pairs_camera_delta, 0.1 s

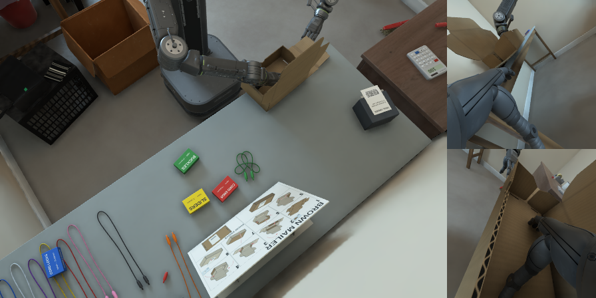R 190 -267 1331, 0 33 94, 93 -35 12, 81, tips 13 -31 88, 17 110 90, 3 112 90, -11 111 88, -26 105 70. L 381 -507 1478, -20 61 77, 47 -63 62, 81, tips 13 31 89, 18 -110 90, 3 -111 91, -10 -111 88, -26 -104 71. Base. Camera 1939, 1 -33 -94

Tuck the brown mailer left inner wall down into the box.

R: position x=-1 y=+2 z=+6 rotation rx=-0.1 ry=-1.1 rz=+0.3 thumb thumb_x=+2 thumb_y=+1 thumb_z=+2 index index_x=+0 index_y=+0 index_z=+1 middle middle_x=+1 middle_y=-7 middle_z=+5 ring ring_x=+0 ring_y=+0 ring_z=+0 little little_x=+0 little_y=+0 little_z=+0 | L: position x=+5 y=-12 z=-38 rotation rx=+1.9 ry=+1.8 rz=+1.8 thumb thumb_x=+0 thumb_y=+0 thumb_z=+0 index index_x=+0 index_y=+1 index_z=+1 middle middle_x=+0 middle_y=+1 middle_z=+1 ring ring_x=+0 ring_y=+1 ring_z=+1 little little_x=+0 little_y=+0 little_z=+0
